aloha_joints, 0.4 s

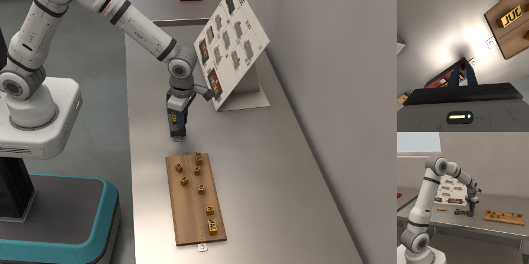R joints 9 26 102 0 52 -170, 576 -82 50, 0 0 -100, -32 -95 0, 16. Torso joints 406. Base. Camera 663 -1051 955, -3 72 -70, 100 6 3
[0.157, 0.449, 1.780, -0.003, 0.916, -2.972, 0.14, 0.406, 0.000, 0.000, 0.000]

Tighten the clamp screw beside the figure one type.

[0.157, 0.456, 1.783, -0.003, 0.904, -2.971, 0.00, 0.406, 0.000, 0.000, 0.000]
